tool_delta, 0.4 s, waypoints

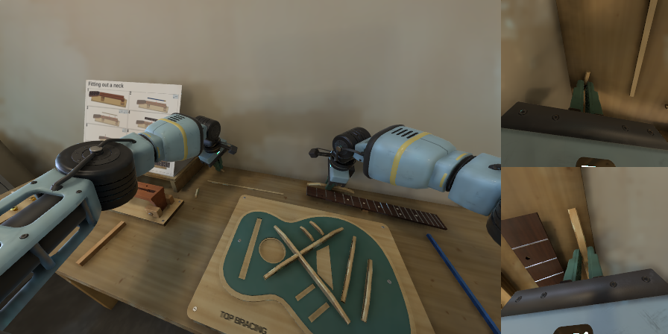R 289 407 471, 7 96 28, 26 -28 92, 13. L -133 407 584, 5 95 31, -53 28 -80, 6. Base. Camera 410, 0 57 82, 100 0 0

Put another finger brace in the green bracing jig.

R500501502502500499487 L499494483500500501494 B500500500
